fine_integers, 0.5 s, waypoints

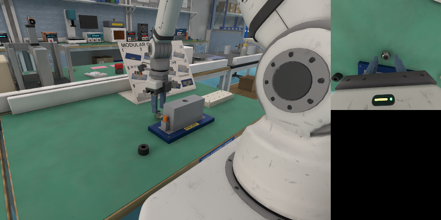R 535 -149 47, 0 0 -100, 30 -95 0, 45. Base. Camera 26 275 346, 67 -61 -42, -66 -75 4
53517,-14907,4724,31017,4812,65,4456,0,0,0

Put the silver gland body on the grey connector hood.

53397,-14885,2295,31017,4812,63,4456,-7,-1,0
